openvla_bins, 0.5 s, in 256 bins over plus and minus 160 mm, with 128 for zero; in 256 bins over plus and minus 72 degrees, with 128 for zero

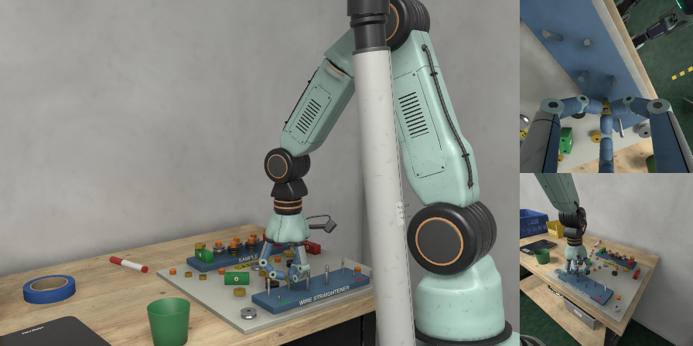R 62 228 1217, 2 98 18, -46 17 -87, 12, tips 0 -15 132, 12 7 132, -11 6 132. Base. Camera 509, -2 -98 -19

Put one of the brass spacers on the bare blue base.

128 137 130 128 128 128 0 128 128 128 128 128 128 128 128 128 128 128 128
